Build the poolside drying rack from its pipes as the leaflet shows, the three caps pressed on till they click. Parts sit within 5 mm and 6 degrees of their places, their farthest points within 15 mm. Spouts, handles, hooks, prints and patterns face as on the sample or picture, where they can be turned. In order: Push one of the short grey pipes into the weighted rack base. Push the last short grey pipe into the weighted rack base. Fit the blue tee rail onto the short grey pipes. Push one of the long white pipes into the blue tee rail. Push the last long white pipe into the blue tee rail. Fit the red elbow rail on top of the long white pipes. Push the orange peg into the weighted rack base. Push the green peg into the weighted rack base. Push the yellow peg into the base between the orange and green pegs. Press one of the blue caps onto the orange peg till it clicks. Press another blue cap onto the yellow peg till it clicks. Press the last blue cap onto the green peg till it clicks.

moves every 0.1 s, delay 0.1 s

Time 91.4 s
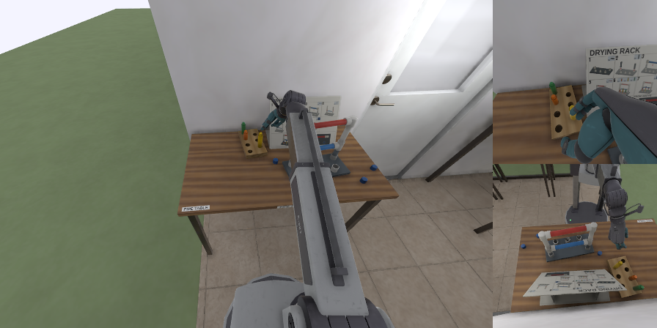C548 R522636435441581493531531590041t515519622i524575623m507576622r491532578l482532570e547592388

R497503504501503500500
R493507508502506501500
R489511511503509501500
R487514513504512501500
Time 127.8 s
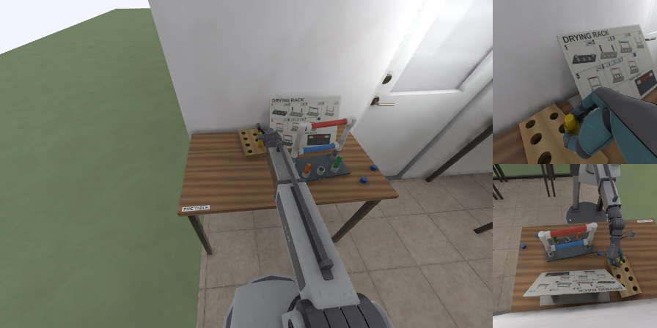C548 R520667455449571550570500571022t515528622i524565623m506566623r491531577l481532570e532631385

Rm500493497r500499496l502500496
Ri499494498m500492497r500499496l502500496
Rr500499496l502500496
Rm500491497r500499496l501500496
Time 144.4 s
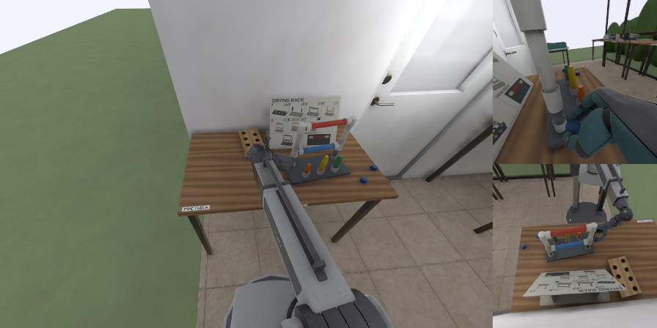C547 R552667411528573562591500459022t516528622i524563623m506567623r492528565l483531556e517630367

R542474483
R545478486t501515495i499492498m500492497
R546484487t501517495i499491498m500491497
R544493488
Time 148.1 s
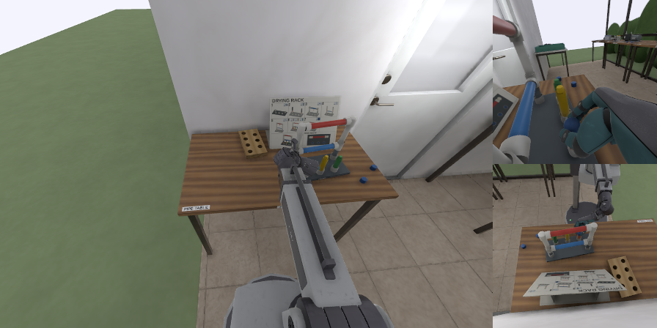C547 R579666404528574561591499459020t523529622i524562623m509565621r492529564l483531557e541628358

R501499502t499499500i499502500m501500500r500500499
Rt499499500r500500499
R501499501t499498500i500504500m501502500
Rt497493499i500509499m500507500r500500503l500500503
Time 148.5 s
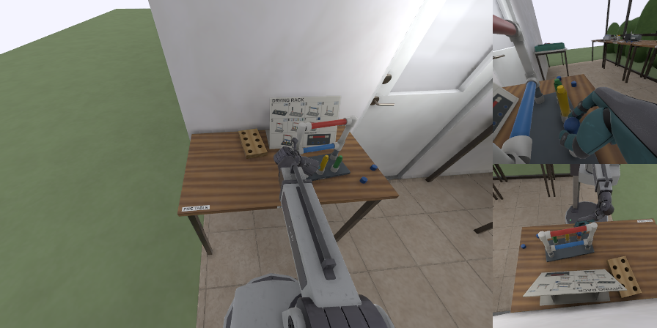C548 R579668402528574561591500458025t523526622i523565623m511568622r492529565l483531557e541630357

Rt495492500i500511500m498511501r499501507l500500505
Rt495494500r499501505l500500507
R501498500t496498501i501504500m497503501l500501508
R501491500t497500500m497499500r500501503
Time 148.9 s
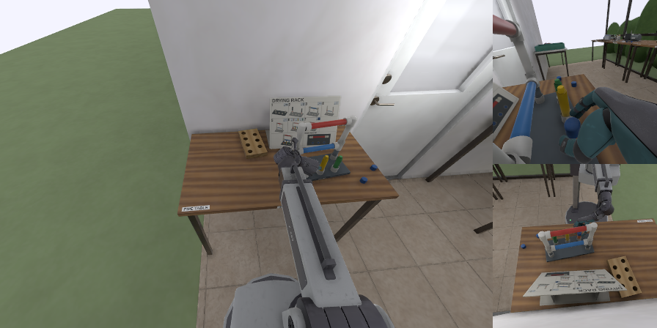C548 R579668402528574561591500458042t518519622i523575623m510578622r492529570l482530562e541630356

R504484498t498501500r500501503l500501503
R513480493m498498500r500501503l500501502
R524481487r500501503l500501502
R536491483r500501503l500501502
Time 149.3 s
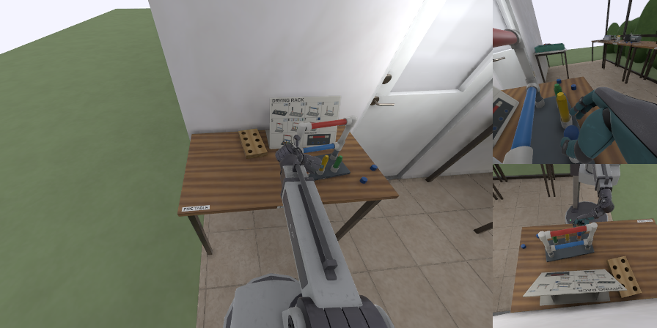C548 R581662401528574561591500458042t515519622i524576623m507577623r492531574l482531567e543625355

R545503482501501500500l500501502
R549511485l501501503
R549514488r500500501
R550517491500500499500l500500501
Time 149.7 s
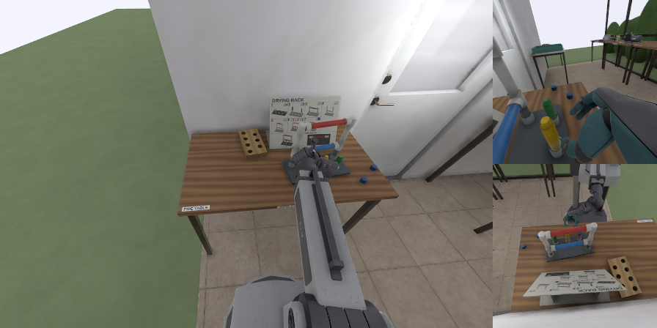C548 R599662394528574561591501458042t515519622i524576623m506576623r492532577l482532569e557625348

R550518493l500500501
R549518495
R549519497501501499500
R550519498
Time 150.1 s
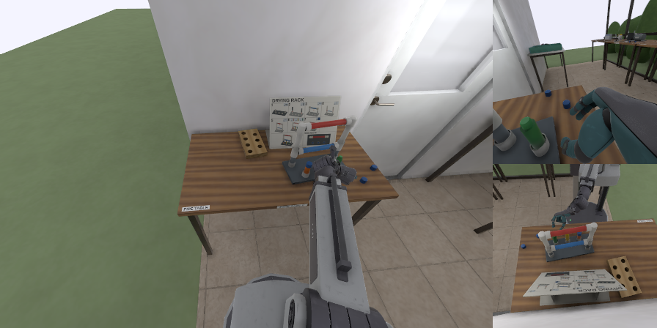C548 R620670391528574561591500458042t515519622i524576623m506576623r492532578l482532570e574631345

R550518497
R545516497
R538514497
R528510498
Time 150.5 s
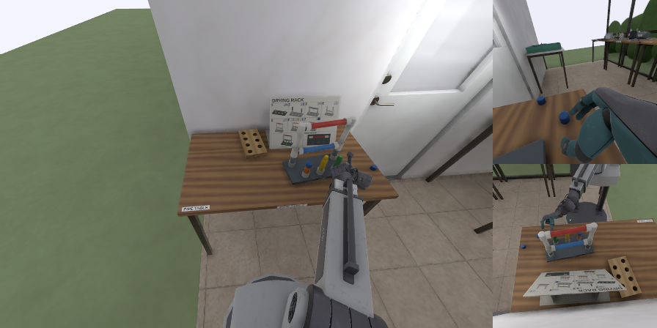C548 R640677389528573562591500458042t515519622i524576623m506576623r492532578l482532570e590638345

R518506499
R509503500
hold
R500500501
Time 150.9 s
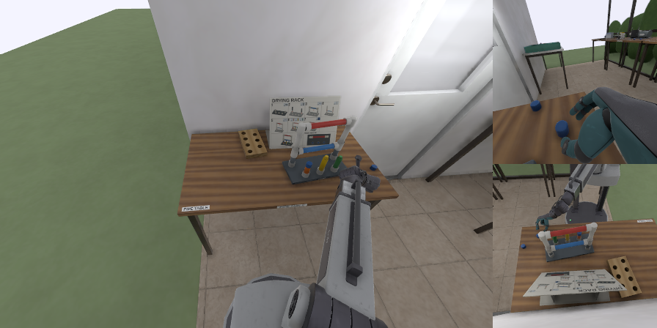C548 R649681389529573562591500458042t515519622i524576623m506576623r492532578l482532570e597641345

hold
hold
hold
R506502507
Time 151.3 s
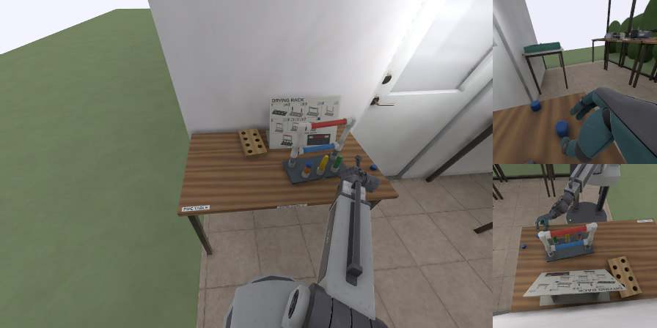C548 R649681389529573562591500458042t515519622i524576623m506576623r492532578l482532570e597641345

R512506513
R515512516
R514516516t500501500i500498500m500499500
R509516511t500505500i500495500m500495500
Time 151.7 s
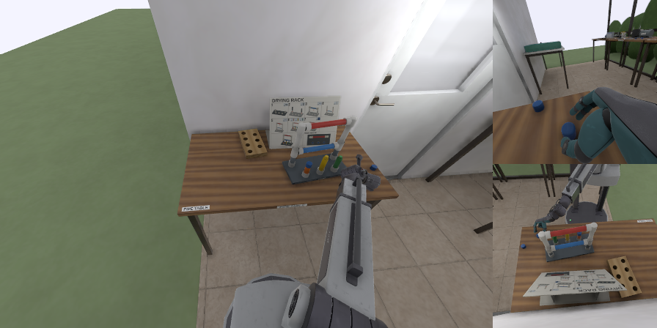C548 R653685394529573562591500458042t515519622i524576623m506576623r492532578l482532570e601643350

R504514505i500495500
R501508501t500504500i500495500m500495500
Rt500504500i500495500m500495500
Rt500504500i500495500m500495500
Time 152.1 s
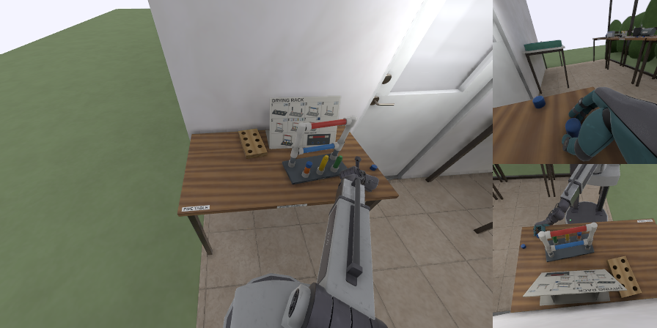C548 R655690396529573562591500458031t515524622i524570623m506570623r492532578l482532570e604649353

Rt500504500i500494500m500495500
Rt500499500i500494500m501500500
Ri500494499
Rt500506499i499498500m500497499
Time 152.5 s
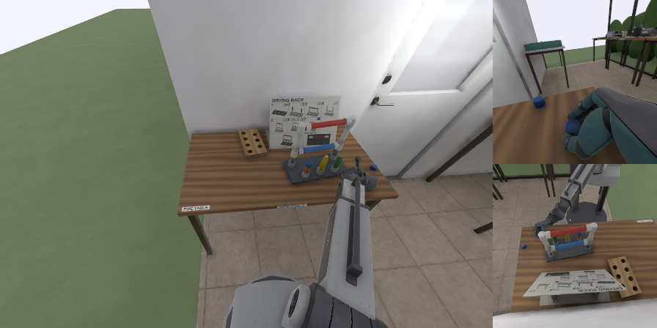C548 R655689396529573562591500458026t515524622i524564623m507567623r492532578l482532570e604649353

Rt501514496i499497499m499494498r500499496l501499498
Rl502499496
Ri499495499m500494498r500499496
Rt501512497i499493499m500493498r500499496l502499496
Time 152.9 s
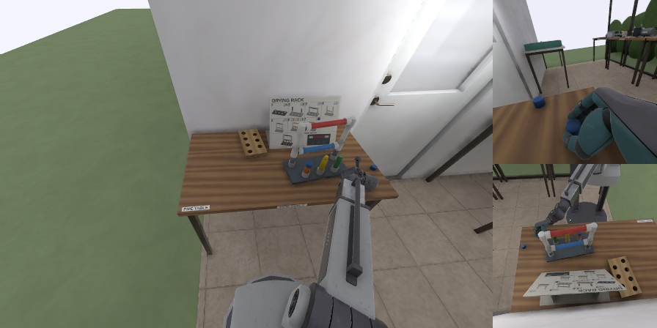C548 R655689396529573562591500458023t515527622i524564623m506567623r492531576l483531567e604649353

Rr500499496l501499496
R500498501r500499496l501499496
R499490501t501513496r500499496l501499496
R496481501t501514496r500499496l501500497
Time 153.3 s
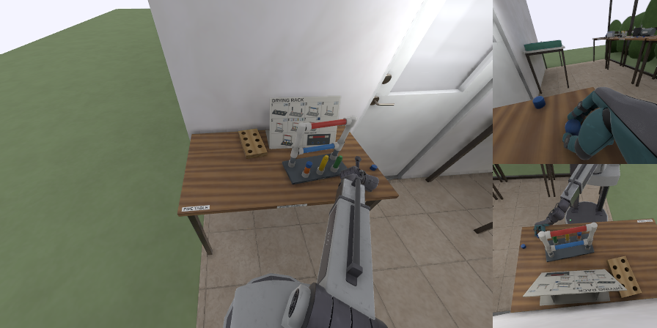C548 R655689396529573562591500458023t515527622i524563623m506566623r492530572l484530562e604648353

R484473501r500499496
R470469502t501515496m500493498r500499496l500501498
R461467503t501516495m500492497r500499496
R457466504t501517495i499493498m500491497r500500496l500501498
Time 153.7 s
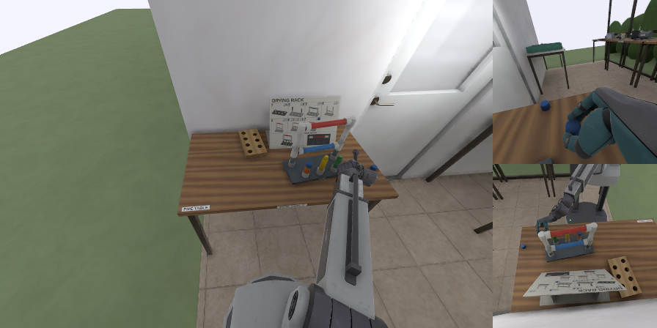C548 R646677396529573562591500458023t515527622i524563623m506566623r492528567l484530559e597640352

R456467505500499501500
R454467506r500500497
R453468508r500500497
R454470510
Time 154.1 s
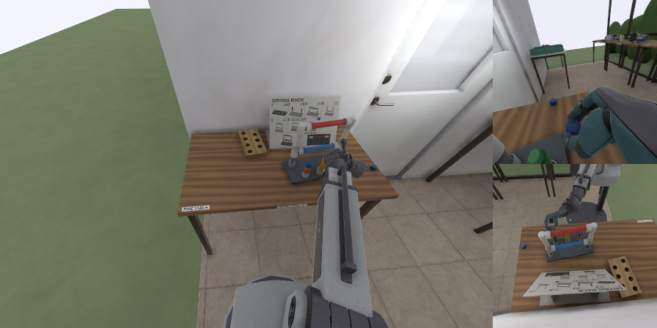C548 R627663398528573562591500458022t515527622i524563623m507566623r492528565l483531557e582628352

R457475512
R462479512
R472484510
R482490507
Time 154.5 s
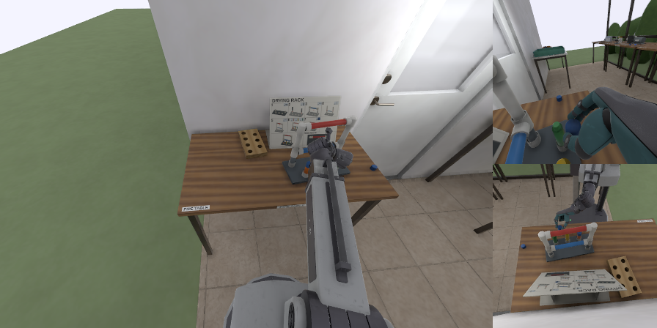C548 R609653402528573562591500458022t515527622i524563623m507566623r492528564l483531556e567619355

R492495504
R498499502
hold
hold
hold
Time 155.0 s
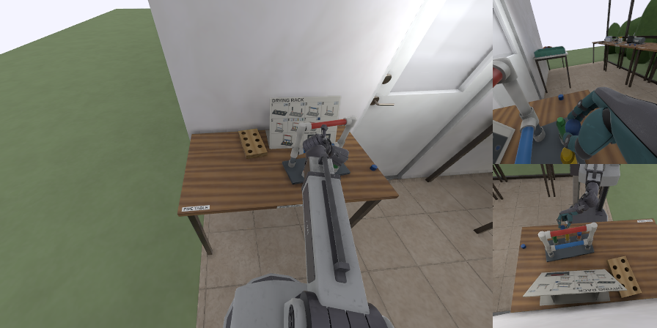C548 R606651403528573562591500458022t515527622i524563623m507566623r492528564l483531556e563617357

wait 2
R495500505t504528488i497486496m499485493r499501500l501500502
R489500508499500501500t506541478i496478493m498477489
R487501510498500501500t507544475i496476491m498475487
R489502509498500501500i497475491m499475487r500500498
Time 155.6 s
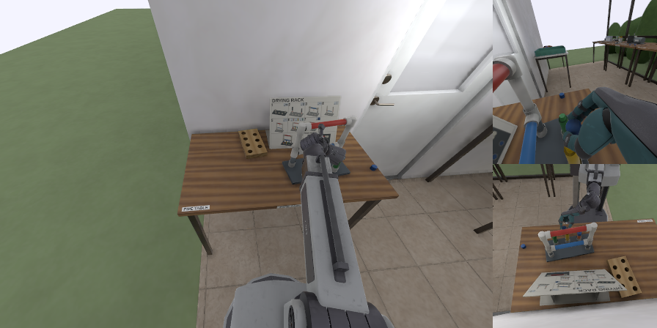C548 R603651405528574561591501458020t516529621i523563623m504565623r492529565l483531557e561616358

R492505507t504542476i498474491l501500500
R496507504i500473490m500477488
R499508502500500501500t500544474
R500508501t499544474i501477491m498479489
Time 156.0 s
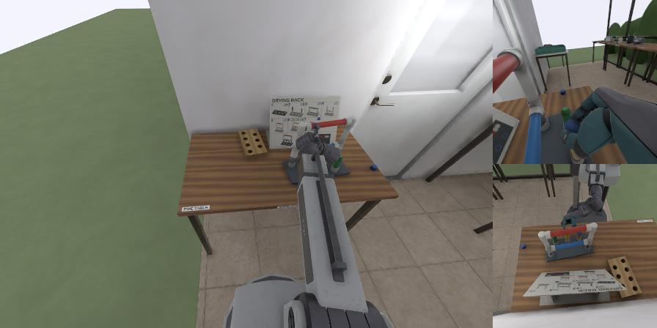C548 R600654407527575560591501458019t521528622i522561622m507563622r492529564l483531557e558618361

R501508501i495480493
R501508501
R501509500m494475488
R501510500
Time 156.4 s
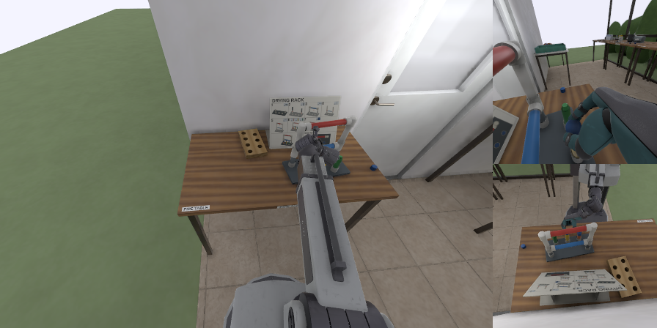C548 R600657407527575561591501458020t515528622i521560622m511565622r492529564l483531557e558620362

R501511501
R501513502t506545473i499477491m495477489
R501513502
hold
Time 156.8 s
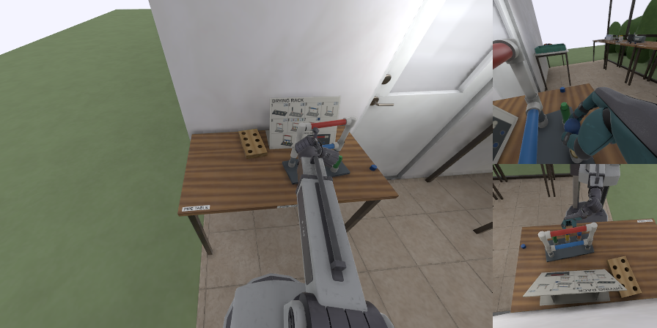C547 R600656409527574561591501459021t519527622i520562623m509564622r492529564l483531557e559619363

R500510503499500501500
R500509503
Rt501535483i501478493m497483492
R501505503t499513496i501493499m499494498r500500499l500500501
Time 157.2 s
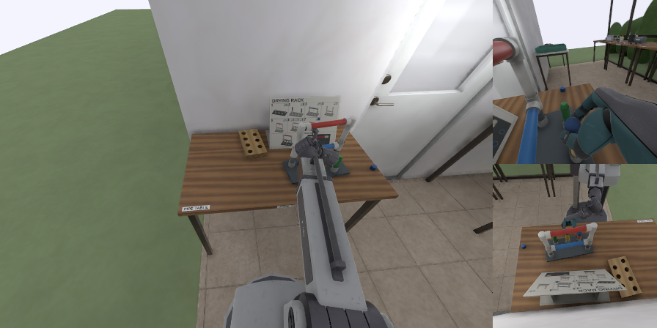C547 R600656409527575561591500459021t520528621i519563623m509564622r492529564l483531557e558620363

R500502503t499500500i500501500m500501500r500500501l500500501
R500500503t499499500r499500500l501500500
R501499502i499501500m500501500r500500499l501500500
R501498501t499500500r500500499
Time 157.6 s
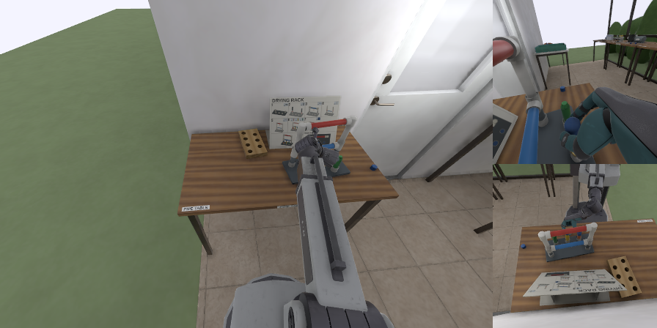C548 R600659408527575560591501459025t521525622i519565623m508566622r492529565l483531557e558622362

Rt499498499i499503499m501502500
Rt498494500i500506500m500506501r500500503l500500503
Rt496493500i501509500m500510501r499501506l499500505
Ri502509500m499509501l499501510
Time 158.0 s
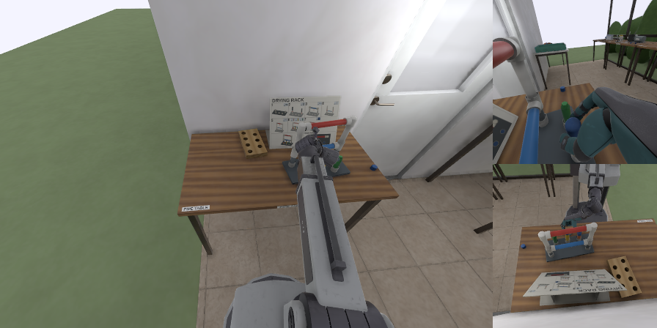C548 R600658407526575560591501459033t519521621i519568623m508571622r492529567l483531558e558621362

Rt497499500i502506500m499504500l500500506
Rm499500500r500501503l500501503
Ri503501500m499498500r500501503l500501502
Ri502500500r500501503l500501502
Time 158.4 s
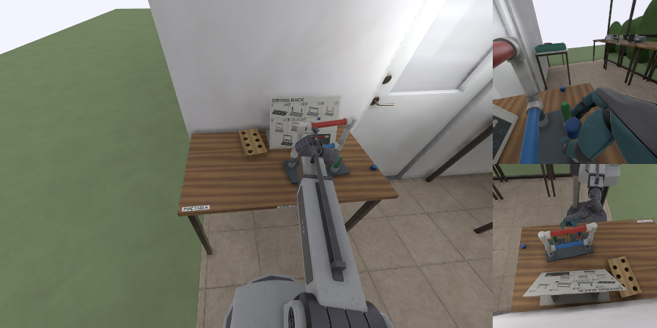C548 R600658407526575560591501459042t516519622i522576623m507577623r492530573l482531565e558621362

Rr500501503l500501503
Rr500501503
R501499501l500500504
R504493504
R508486507
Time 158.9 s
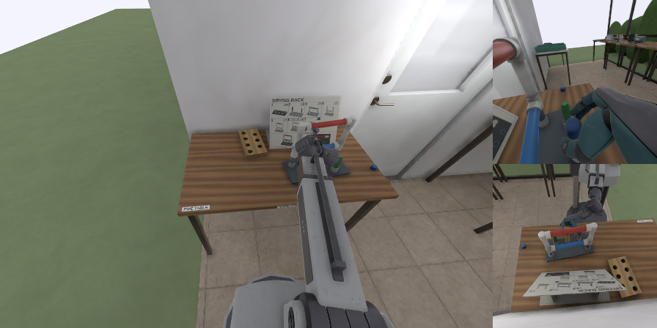C548 R600658408526575560591501459041t515519622i523576623m507575623r492532577l482532569e558621362

R519485511r500500501
R532488513500500499500
R543496510
R550503506501500499500
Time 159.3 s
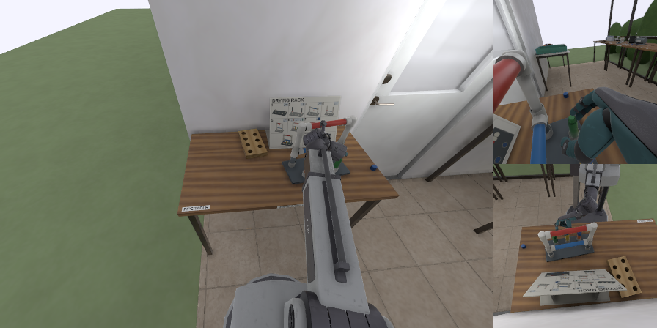C548 R610653412527575560591501459041t515519622i523576623m507575623r492532578l482532570e565617366

R553510501
R552515498
R550519497501501499500
R549523498
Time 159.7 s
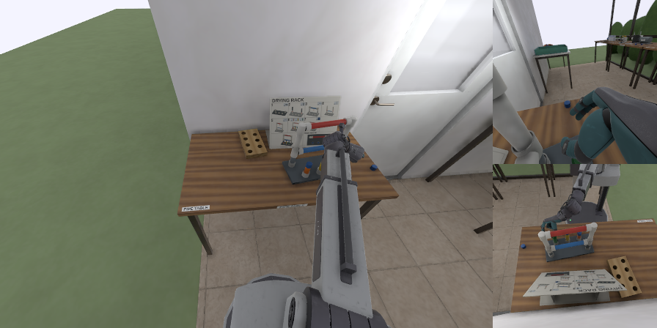C548 R632658413527575561591501459041t515519622i523576623m507575623r492532578l482532570e583620368

R549525499501500499500
R548527499
R546527498
R545528497501501499500
